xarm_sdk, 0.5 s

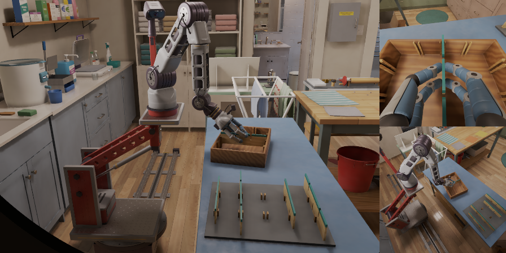R 664 -306 67, 75 -19 -63, -22 -98 3, 0, tips 18 -6 147, 18 9 146, -18 8 146, -18 -7 146. Base. Camera 536 -1729 620, -8 94 -33, 100 7 -2
arm.set_servo_cartesian([664.0, -306.0, 66.9, 177.7, -50.7, -11.0])
arm.set_gripper_position(0)
arm.move_thumb(18.5, -6.0, 146.5)
arm.move_index(18.4, 9.2, 146.3)
arm.move_middle(-18.4, 8.4, 146.1)
arm.move_ring(-18.4, -7.0, 145.9)
base.move(0.0, 0.0, 0.0)

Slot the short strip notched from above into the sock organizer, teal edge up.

arm.set_servo_cartesian([664.0, -305.9, 43.6, 177.7, -50.7, -11.0])
arm.move_thumb(18.4, 8.0, 139.3)
arm.move_index(18.4, -12.6, 134.5)
arm.move_middle(-18.4, -10.5, 137.1)
arm.move_ring(-18.4, 11.0, 136.6)
